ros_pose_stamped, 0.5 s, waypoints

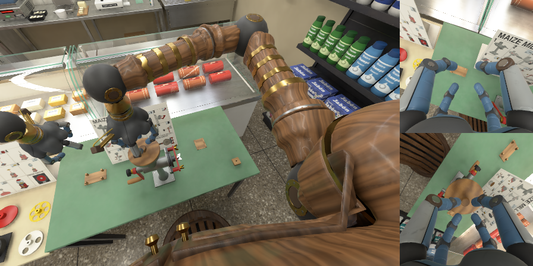R 458 94 407, 10 6 -99, 99 -6 9, 43, tips 0 -31 179, 30 0 179, 0 31 179, -30 0 179. L 609 414 329, 40 13 -91, 83 -46 31, 66, tips 0 43 179, 43 0 179, 0 -43 179, -43 0 179. Base. Camera 104 -21 900, 53 -19 -82, -34 -94 0
right_pose: {position: {x: 0.4575, y: 0.0943, z: 0.4071}, orientation: {x: 0.726, y: 0.685, z: 0.056, w: 0.012}}
right_gripper: {position: 0.0426}
right_thumb: {thumb_x: 0.0000, thumb_y: -0.0312, thumb_z: 0.1791}
right_index: {index_x: 0.0304, index_y: -0.0004, index_z: 0.1791}
right_middle: {middle_x: -0.0001, middle_y: 0.0310, middle_z: 0.1793}
right_ring: {ring_x: -0.0305, ring_y: 0.0002, ring_z: 0.1790}
left_pose: {position: {x: 0.6086, y: 0.4139, z: 0.3290}, orientation: {x: 0.828, y: 0.518, z: 0.209, w: 0.055}}
left_gripper: {position: 0.0660}
left_thumb: {thumb_x: 0.0000, thumb_y: 0.0429, thumb_z: 0.1788}
left_index: {index_x: 0.0426, index_y: -0.0001, index_z: 0.1788}
left_middle: {middle_x: -0.0001, middle_y: -0.0427, middle_z: 0.1788}
left_ring: {ring_x: -0.0426, ring_y: 0.0000, ring_z: 0.1787}
base: {forward: 0.0000, left: 0.0000, turn_left: 0.000}

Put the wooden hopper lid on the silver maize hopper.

right_pose: {position: {x: 0.4793, y: 0.0539, z: 0.4142}, orientation: {x: 0.724, y: 0.679, z: 0.115, w: 0.048}}
right_gripper: {position: 0.0424}
right_thumb: {thumb_x: 0.0000, thumb_y: -0.0314, thumb_z: 0.1786}
right_index: {index_x: 0.0302, index_y: -0.0004, index_z: 0.1791}
right_middle: {middle_x: -0.0001, middle_y: 0.0309, middle_z: 0.1793}
right_ring: {ring_x: -0.0313, ring_y: 0.0002, ring_z: 0.1788}
left_pose: {position: {x: 0.6084, y: 0.4143, z: 0.3289}, orientation: {x: 0.828, y: 0.518, z: 0.209, w: 0.055}}
left_gripper: {position: 0.0661}
left_thumb: {thumb_x: 0.0000, thumb_y: 0.0428, thumb_z: 0.1788}
left_index: {index_x: 0.0423, index_y: -0.0001, index_z: 0.1790}
left_middle: {middle_x: -0.0002, middle_y: -0.0430, middle_z: 0.1794}
left_ring: {ring_x: -0.0429, ring_y: 0.0000, ring_z: 0.1794}
base: {forward: 0.0000, left: -0.0001, turn_left: 0.000}
